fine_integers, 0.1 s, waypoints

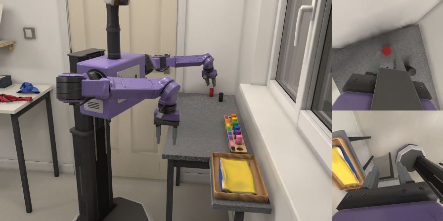R 445 -239 972, 0 0 -100, -94 -33 0, 50. L 274 854 898, 7 43 -90, 99 -15 0, 39. Base. Camera 909 -1235 1515, -40 85 -36, 90 43 2
44512,-23878,97247,-25634,18112,48,5019,27397,85420,89789,-21291,-18301,-4878,3894,0,0,0

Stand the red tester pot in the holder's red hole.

44600,-23909,97209,-25589,18053,-29,5019,27338,85828,89825,-21198,-18311,-4907,3894,-40,-1,7
